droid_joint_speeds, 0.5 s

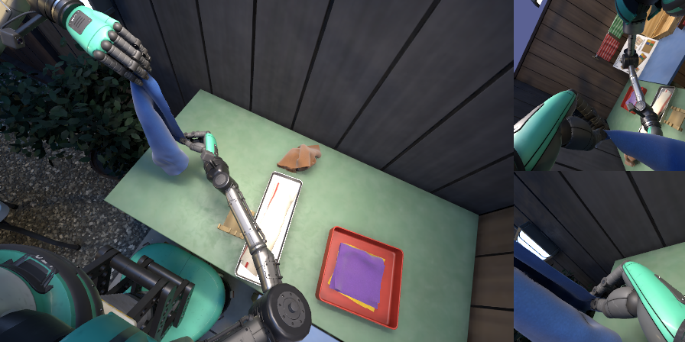R joints 52 41 -75 95 130 -4 8, 513 50 937, -9 96 -26, 100 9 -1, 0, tips 14 41 126, 24 51 126, 4 52 127, -12 47 122, -27 49 109. L joints 73 42 -41 92 123 -79 -69, 480 73 1193, 21 -53 -82, 38 82 -42, 0, tips 13 -41 124, 21 -48 125, 4 -48 126, -13 -47 122, -28 -49 109. Torso joints 286. Base. Camera 238 -305 1560, 41 15 -90, 45 -89 5

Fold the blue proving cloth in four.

[-0.01, 0.01, 0.17, -0.11, -0.01, -0.41, -0.14, 1.00, 0.000, 0.000, 0.000, 0.000, 0.000, 0.000, 0.000, 0.000, 0.000, 0.000, 0.000, 0.000, 0.000, 0.000, 0.000, -0.03, 0.09, 0.02, 0.10, -0.08, 0.06, -0.01, 1.00, 0.000, 0.000, 0.000, 0.000, 0.000, 0.000, 0.000, 0.000, 0.000, 0.000, 0.000, 0.000, 0.000, 0.000, 0.000, 0.000, 0.000, 0.000, 0.000]
